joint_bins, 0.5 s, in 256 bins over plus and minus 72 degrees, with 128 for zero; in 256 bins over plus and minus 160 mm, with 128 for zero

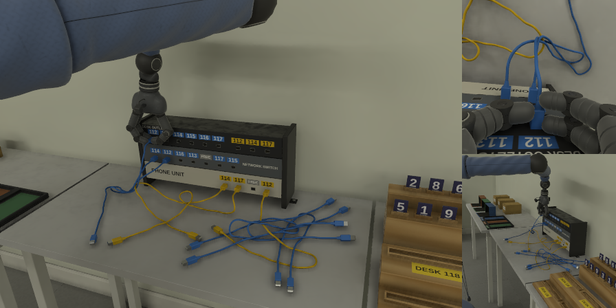R joints 96 28 -104 92 -71 6 65, 826 -69 181, 4 14 -99, 0 99 14, 5, tips 0 -16 158, 15 9 160, -15 14 160. Torso joints 720. Base. Camera -196 -680 624, 87 29 -39, 30 -95 -4

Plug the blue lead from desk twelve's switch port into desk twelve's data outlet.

128 129 128 130 128 127 130 0 128 129 128 128 128 128 128 127 127 128 128 128 128
